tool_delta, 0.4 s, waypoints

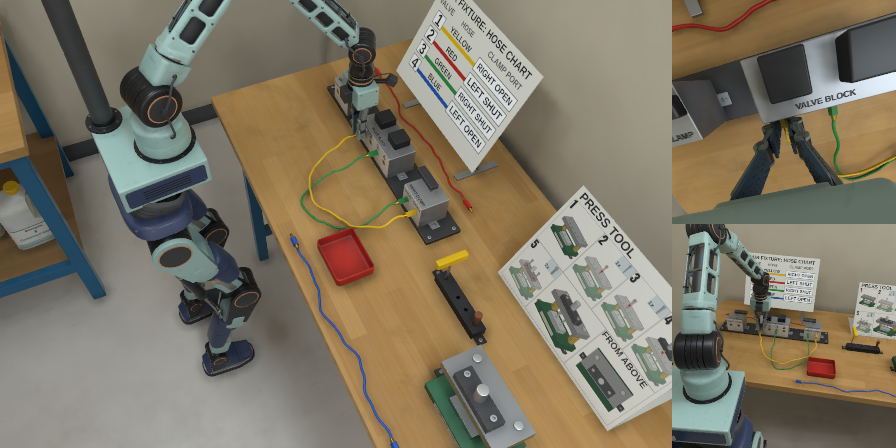R 72 1252 1205, 1 100 -1, 41 -1 -91, 12. Camera 1319, 1 81 58, 100 -1 0

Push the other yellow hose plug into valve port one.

R500500499500499500517
